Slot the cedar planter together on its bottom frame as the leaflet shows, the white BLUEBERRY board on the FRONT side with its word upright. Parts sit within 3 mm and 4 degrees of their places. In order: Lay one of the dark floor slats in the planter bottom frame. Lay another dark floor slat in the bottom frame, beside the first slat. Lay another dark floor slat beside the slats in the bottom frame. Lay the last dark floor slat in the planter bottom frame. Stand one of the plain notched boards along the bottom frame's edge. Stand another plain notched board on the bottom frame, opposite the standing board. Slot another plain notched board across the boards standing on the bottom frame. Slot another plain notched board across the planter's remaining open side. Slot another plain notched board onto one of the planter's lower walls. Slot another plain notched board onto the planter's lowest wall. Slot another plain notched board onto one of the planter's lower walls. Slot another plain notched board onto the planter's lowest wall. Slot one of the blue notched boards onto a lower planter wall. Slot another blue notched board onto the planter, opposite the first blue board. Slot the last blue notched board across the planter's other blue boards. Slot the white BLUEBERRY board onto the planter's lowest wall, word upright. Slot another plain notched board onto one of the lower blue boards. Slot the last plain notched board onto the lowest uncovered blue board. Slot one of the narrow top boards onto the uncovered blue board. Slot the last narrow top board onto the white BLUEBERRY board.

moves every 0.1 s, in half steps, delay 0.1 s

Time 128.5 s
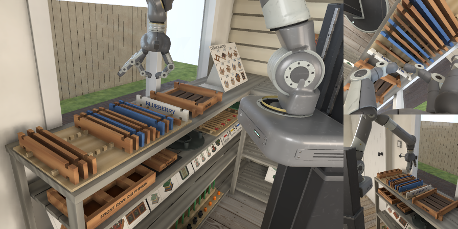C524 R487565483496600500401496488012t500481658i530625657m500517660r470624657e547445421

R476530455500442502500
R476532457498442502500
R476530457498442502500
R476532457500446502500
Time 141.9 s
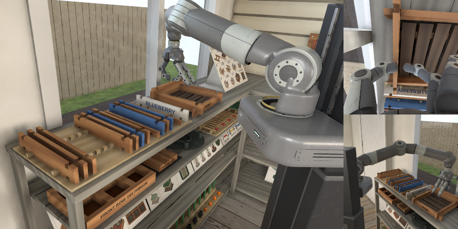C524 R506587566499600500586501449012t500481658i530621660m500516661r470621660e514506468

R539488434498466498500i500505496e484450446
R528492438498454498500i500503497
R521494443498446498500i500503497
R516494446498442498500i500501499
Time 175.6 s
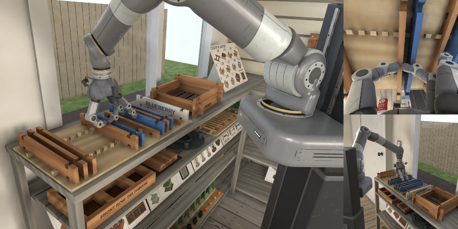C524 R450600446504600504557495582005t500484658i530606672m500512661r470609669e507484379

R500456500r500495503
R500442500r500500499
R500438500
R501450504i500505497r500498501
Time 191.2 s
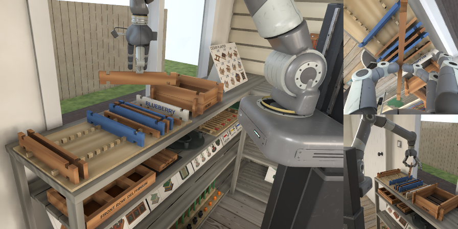C524 R474559484499600502485498599005t500484658i530599675m500513660r470598675e530453408

R529502563500558500500
R527502560500558500500e466528518
R527502562500558500500
R526504564500558500500
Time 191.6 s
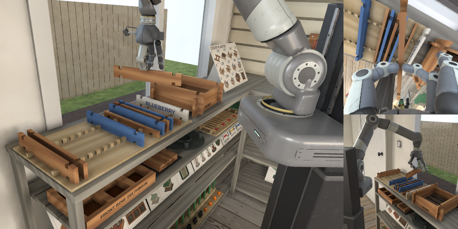C524 R480559498500600501531499595005t500484658i530599675m500513660r470598675e523459412

R526504564500560500500
R524502564500560500500
R524502564500558500500
R524504564500558502500
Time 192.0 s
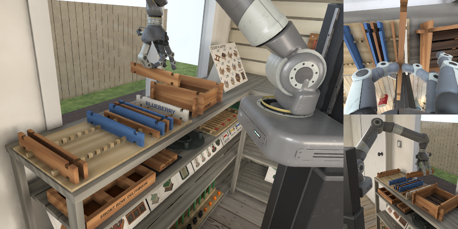C524 R486560512501600500571499571005t500484658i530599675m500513660r470598675e516466420

R524504564502558502500
R522504563502558500500
R522506563500560500500
R520508565500558502500
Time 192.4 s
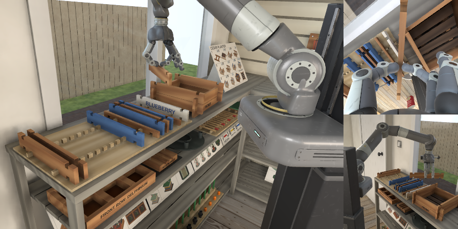C524 R491561526501600500595499532005t500484658i530599675m500513660r470598675e511474430

R520506565502558500500
R520504565502558500500e487550555
R519506569502558502500
R520510577502556502500
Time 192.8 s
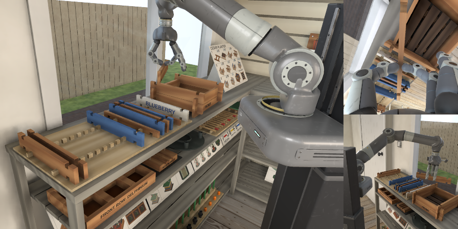C524 R496562541500600499599500486005t500484658i530599675m500513660r470598675e509485442

R522512586502552502500
R520514587502542500500
R517514583502526500500
R513514570502512502500
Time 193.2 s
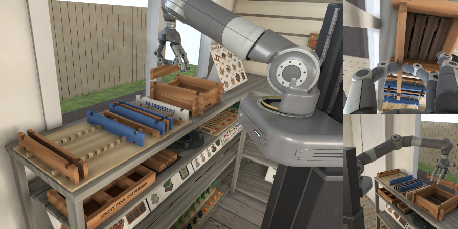C524 R500565560500600500588499452005t500484658i530599675m500513660r470598675e512496459

R511516551502504502500
R504518531
R500520512
R500516502
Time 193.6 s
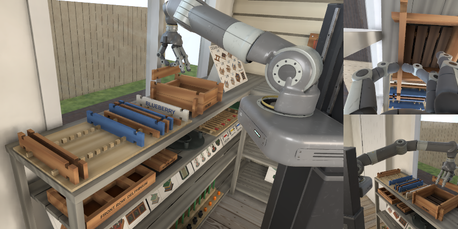C524 R502570570500600500586500448005t500484658i530599675m500513660r470598675e519504472

hold
hold
hold
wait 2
R500502500500502500500
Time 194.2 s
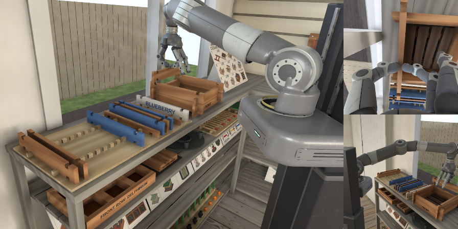C524 R502571570499600500586501449005t500484658i530599675m500513660r470598675e519504472

R502506500
R502508498
R502510498
R500510498
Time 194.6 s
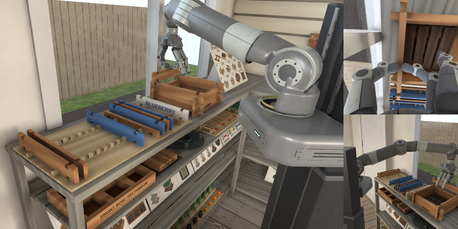C524 R502572570499600500585501448005t500484658i530599675m500513660r470598675e518505472

R500510500498500500500
R500510500
R502510500
R500508498
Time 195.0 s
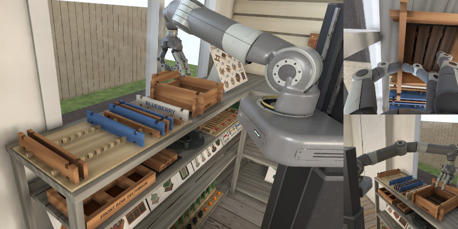C524 R502575569500600499585500448005t500484658i530599675m500513660r470598675e518506472

R500508498
R500510500
R500510500
R500510500
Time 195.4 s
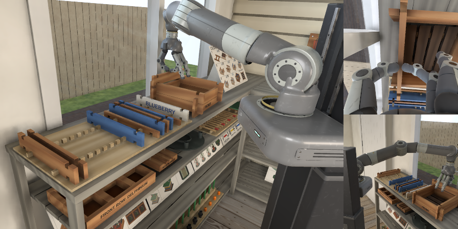C524 R502577569500600499585500448005t500484658i530599675m500513660r470598675e518507472

R500512498t500507496i500499500m500491496r500499500
R500508500
hold
R500502500i500497501m500490495r500498501
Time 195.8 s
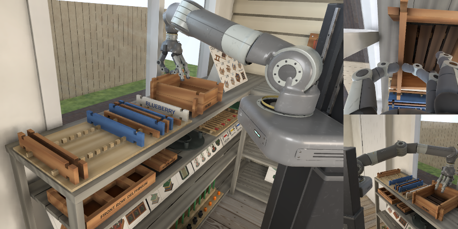C524 R502579569500600499585500448005t500484658i530597675m500513660r470597675e518507472

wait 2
Rt500503498i500501500m500495498
Rt500501500m500499500r500501499
Rt500498500m500502500
Rt500497500m500503500
Rt500496500m500504500
Rt500498500i500505497r500506497
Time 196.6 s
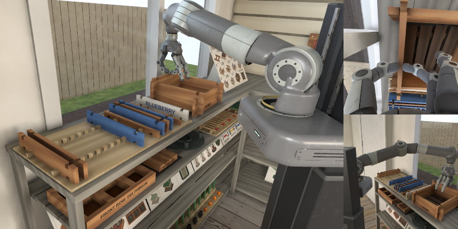C524 R502579569500600499585500448009t500482658i530597676m500515660r470596675e518508472

Ri500515491r500515492
Ri500520487r500517490
R500492500i500518488r500516489
R500478500i500513491r500514489
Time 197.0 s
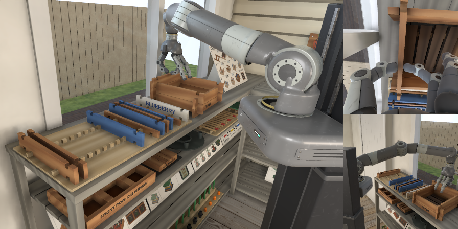C524 R502579569500600499585500448012t500481658i530612666m500517661r470611668e518508472

R507474493i500509493r500511492
R519482483e486486475
R532488463500498500500i500502498r500503497
R540488439500494500500i500504496
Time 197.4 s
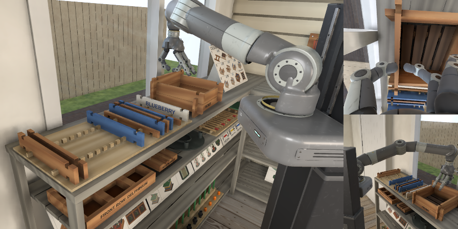C524 R505575567499600500586500448013t500481658i530621660m500517661r470624658e517505470

R543488415500484500500r500501499
R535490395498468498500r500503497
R521494392498454498500r500503497
R508496404498444498500r500505496
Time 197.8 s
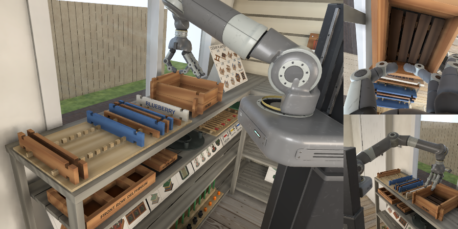C524 R513573547499600500593501464013t500481658i530621660m500517661r470621660e510492452

R502498415499440496500r500503497
R496500424499440496500e506454436
R490500425498440498500r500504496e511456441
R488500426498440498500r500503497
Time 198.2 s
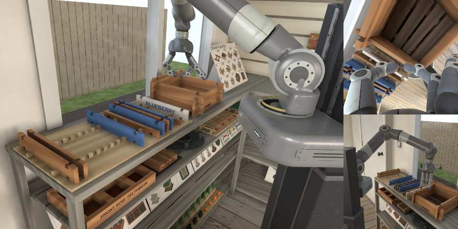C524 R513573529500600500600500509013t500481658i530621660m500517661r470620661e510479435

R487500428498440498500
R483500430498440498500
R481500429498442498500r500503497
R479502429500442498500
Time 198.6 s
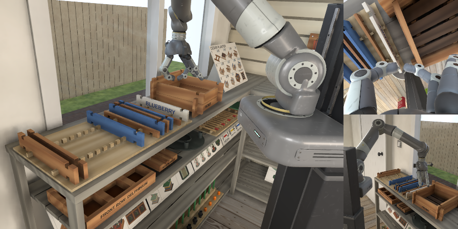C524 R510573513500600500585499553013t500481658i530621660m500517661r470619662e515468422

R477502430500440500500r500503497
R477502430498440500500r500503497
R474502432498442500500r500503497
R472502432500442500500r500503497
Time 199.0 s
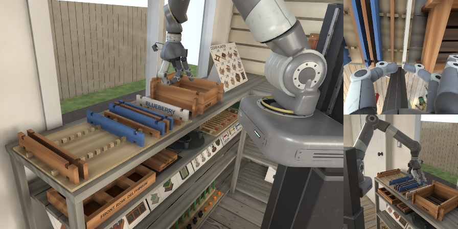C524 R505573497500600501551499586013t500481658i530621660m500517661r470617663e523459412

R471502431500442500500
R470502433500442500500r500505496e530478473
R470504435500442500500r500506495e529480477
R468504435500442500500
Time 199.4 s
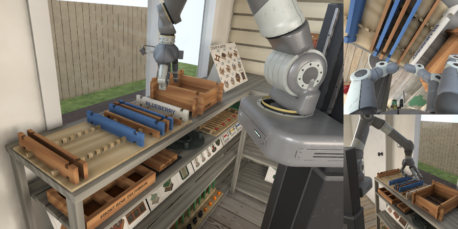C524 R498574482500600502508498600013t500481658i530621660m500517661r470617664e532452406

R465502436500440500500r500505496
R465504438500440500500r500505496
R463504438500442500500r500505496
R463504438500442500500r500503497
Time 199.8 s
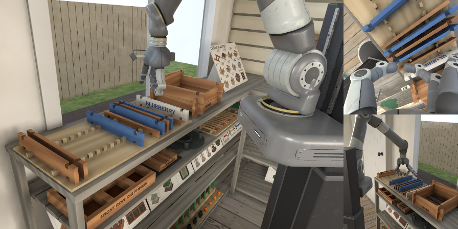C524 R490575468499600502462498592013t500481658i530621660m500517661r470622659e539448403

R463504438500442500500
R461504439500442502500
R459504439500442502500
R458504441500442502500
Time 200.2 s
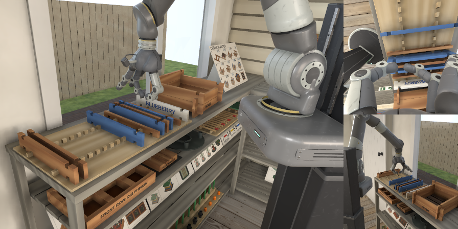C524 R482576454498600502425497566013t500481658i530621660m500517661r470624657e542447401

R458504441500442502500
R458504441500440502500
R456504443500440502500
R456506445500442500500
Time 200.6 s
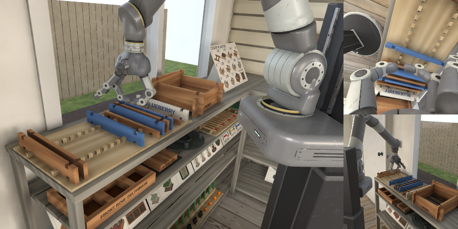C524 R472577441496600501403496524013t500481658i530621660m500517661r470624657e542447400

R456506445500442500500e481512490
R454506444500442502500e481512490
R452506444498442502500e478512496
R451506448498442502500
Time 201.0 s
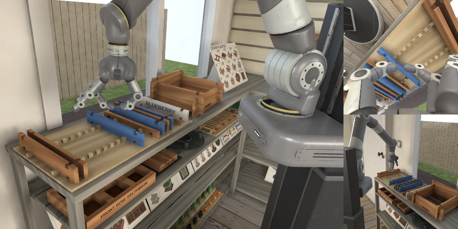C524 R462578428496600499402496479013t500481658i530621660m500517661r470624657e538449399

R449508447500440502500
R447508445500440502500
R442508440498444502500
R433510434498450502500
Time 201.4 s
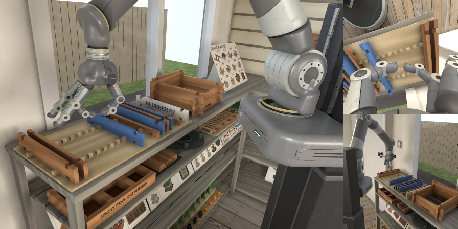C524 R450580416497600497422496437013t500481658i530621660m500517661r470624657e531453398

R429514433500458502500
R434514440500474502500
R446514453500488502500
R460516466
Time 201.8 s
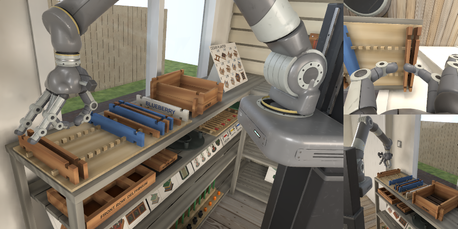C524 R435583402498600496442495419013t500481658i530621660m500517661r470624657e522461396

R474518479
R487520491
R498518500
R502508500498500502500
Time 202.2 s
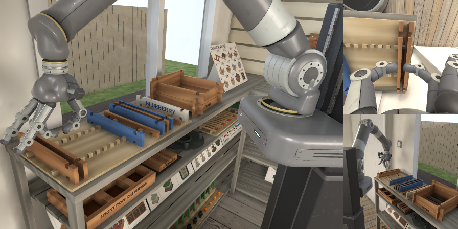C524 R430587398498600496443495418013t500481658i530621660m500517661r470624657e516466394

hold
hold
R500500502
hold
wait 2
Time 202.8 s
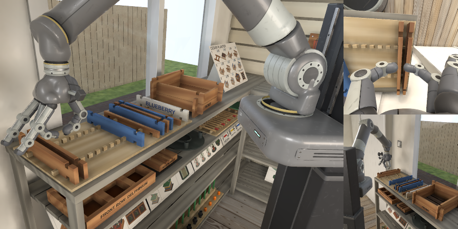C524 R430588398497600495443494418013t500481658i530621660m500517661r470624657e516467394

R488510508
R474520519e476528499
R462530527e467538504
R460532527
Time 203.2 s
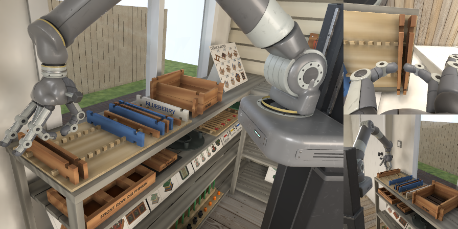C524 R426591401497600495443494418013t500481658i530621660m500517661r470624657e514469394

R471532523502500500500
R483532515
R491526506
R496518501
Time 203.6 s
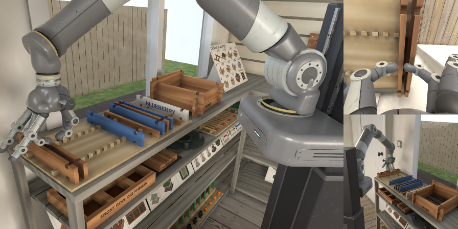C524 R421598405498600496443495418013t500481658i530621660m500517661r470624657e507478396

R500510500
hold
hold
hold
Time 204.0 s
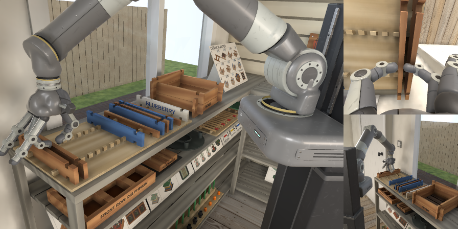C524 R421600405497600496443495418012t500481658i530621660m500517660r470624657e506479396

Rt500505500i500504497m500495500
hold
Rt500505500m500495500
Rt500504500m500494500
Rt500500499m500497498
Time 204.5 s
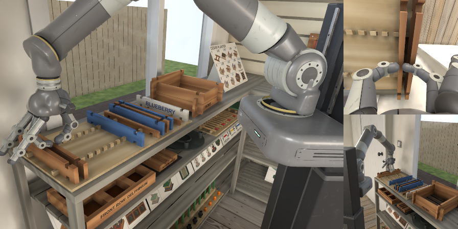C524 R421600405497600496443495418005t500485658i530624657m500514661r470624657e506479396

Rt500502497i500496504m500493495r500495504
Rt500505496i500493506m500490493r500493506
Ri500493506r500493506
Ri500492506m500490495r500492506
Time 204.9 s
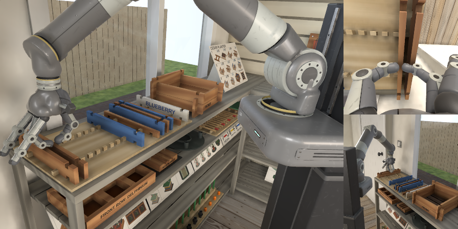C524 R421600405497600496443495418005t500484658i530620661m500513660r470620661e506479396

Ri500492506r500492506
Ri500492506r500492506
Ri500492505m500490494r500492505
Ri500492505r500492505
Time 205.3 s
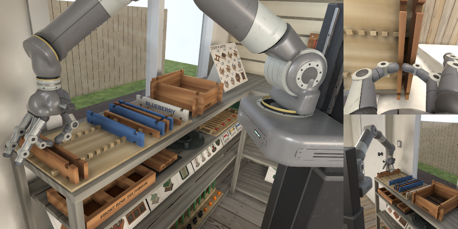C524 R421600405497600496443495418005t500484658i530611668m500513661r470611668e506479396

R500488500i500493504r500492505
R500466500i500493504r500492505
R500444500
R500432500i500495503
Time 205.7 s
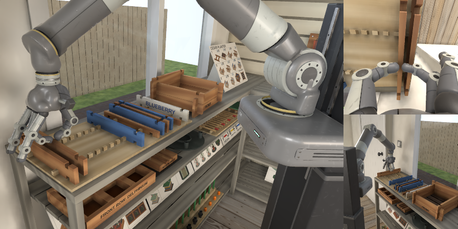C524 R421595405497600496443495418005t500484658i530602673m500512660r470601674e507477396

R505432505
R514440513
R530448532
R554454557500502500500
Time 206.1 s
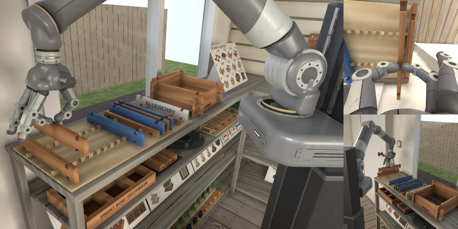C524 R423581407497600496443495418005t500484658i530599675m500512660r470599675e513470397

R571460573500510500500
R580466581500518498500
R581474585500524498500
R583480587501530496500e550462518
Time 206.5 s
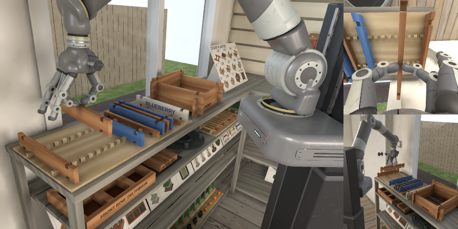C524 R439572424496600496435494424005t500484658i530599675m500512660r470599675e524458403

R585484586501532496500e546468515
R586486584500534498500e546470517
R585486586500534498500
R585488588501534496500
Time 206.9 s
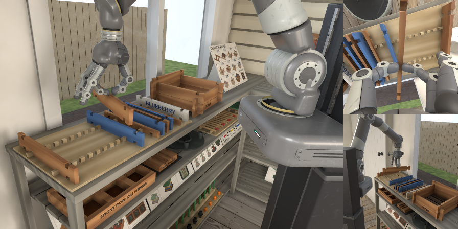C524 R458569443495600497418495443005t500484658i530599675m500512660r470599675e536450407

R583490587501534496500
R581490585501534496500
R583492585501534496500
R585494588500534498500
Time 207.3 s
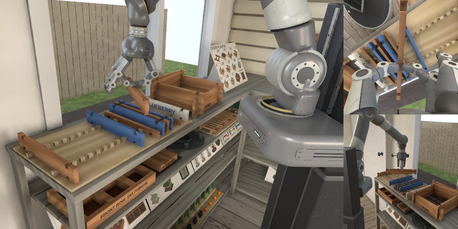C524 R477567462497600498406496466005t500484658i530599675m500512660r470599675e545445412

R585492588502534498500
R583492585501534496500
R583494585501534496500
R583498587500534498500
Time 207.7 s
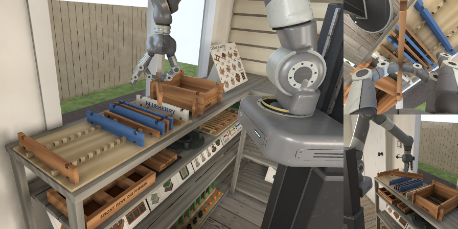C524 R495565481498600499400497492005t500484658i530599675m500512660r470599675e550443417

R585496586500532498500
R585496586501534496500
R583498585500534498500e484512530
R583498587500534498500
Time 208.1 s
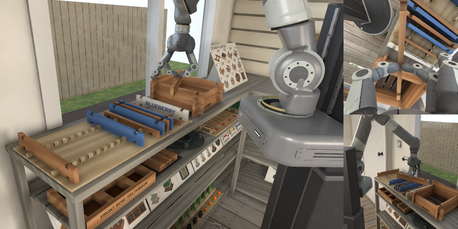C524 R515565501499600499402499519005t500484658i530599675m500512660r470599675e551444424

R583500587500532498500
R585500588500532498500
R584502583500530498500
R578504580502522498500
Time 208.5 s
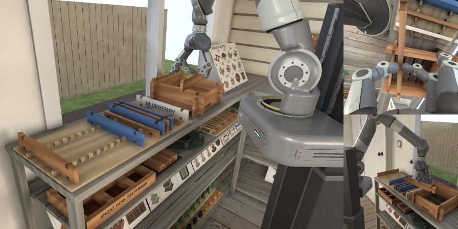C524 R534565520500600499410500543005t500484658i530599675m500512660r470599675e547448433

R570504572502514498500
R560506560500508498500
R548508546
R534512533502502500500
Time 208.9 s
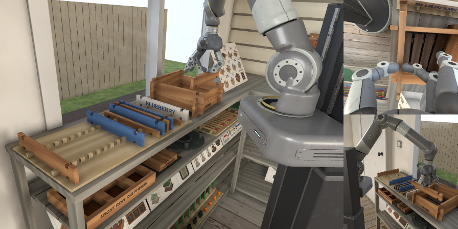C524 R548566535501600499414501551005t500484658i530599675m500512660r470599675e546453446

R521514520
R507520507
R500516502
R498508500
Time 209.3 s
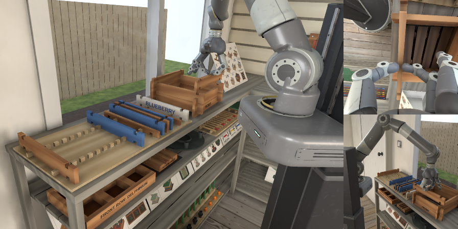C524 R552570539500600499415501552005t500484658i530599675m500512660r470599675e546456451

hold
hold
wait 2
R500502498t500507496m500491495
R502506500
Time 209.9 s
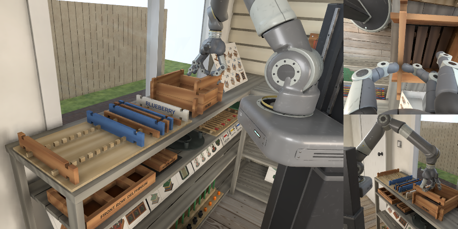C524 R552571539500600500415500552005t500484658i530599675m500512660r470599675e545456452

R500510500502500498500
R500510500
R500510500
R502510500
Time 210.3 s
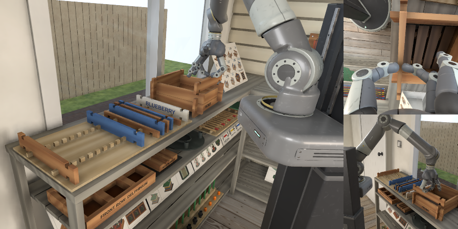C524 R552573539501600501415501552005t500484658i530599675m500512660r470599675e545457452

R500510500
R500508500
R500510500
R500510500
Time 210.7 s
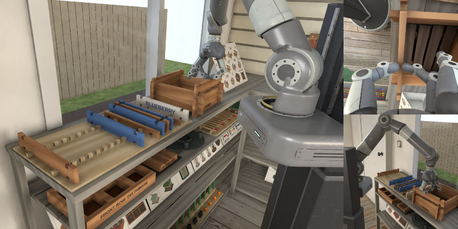C524 R552575539501600501415501552005t500484658i530599675m500513660r470599675e544457453

R500510500
R500510498
R500512498
R500510500
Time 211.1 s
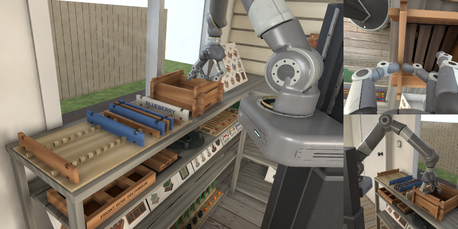C524 R552577539501600501415501552005t500484658i530599675m500513660r470599675e544458454

R500508500
hold
hold
Rt500505497m500493497
